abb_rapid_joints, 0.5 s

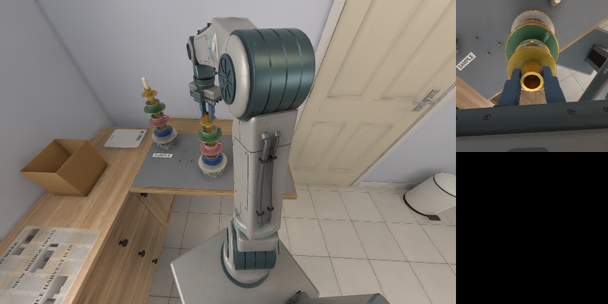R joints 29 10 18 98 -2 73 -124, 492 -100 1175, 0 1 -100, -92 -40 -1, 28. Torso joints 543. Base. Head -31 48. Camera -9 109 1554, 58 -35 -74, -52 -86 0
MoveAbsJ [29.2,9.6,18.0,97.6,-2.3,73.4,-124.2], vmax, fine, tool0;
g_MoveTo 28.0;
Set_torso [543.4];
Set_base [0.0,0.0,0.0];
Set_head [-31.0,47.6];

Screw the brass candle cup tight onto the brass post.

MoveAbsJ [23.3,9.5,11.1,97.4,-0.9,73.6,-59.1], vmax, fine, tool0;
g_MoveTo 17.9;
Set_head [-30.9,47.6];
